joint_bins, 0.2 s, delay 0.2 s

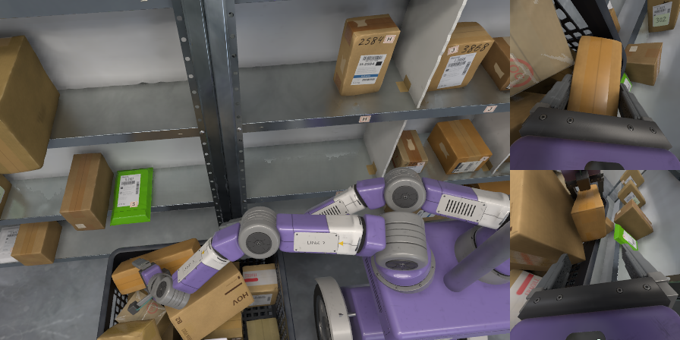R joints -62 101 24 53 10 -14 81, 188 574 630, 11 88 -46, 65 29 71, 94. L joints 76 64 -36 57 -70 -47 -39, 130 852 567, 51 56 -66, 65 26 72, 81. Torso joints 5. Camera -290 530 1666, 58 -4 -81, -9 -100 -1

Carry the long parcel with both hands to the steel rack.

128 128 128 128 128 128 128 255 121 117 129 153 140 129 107 204 128
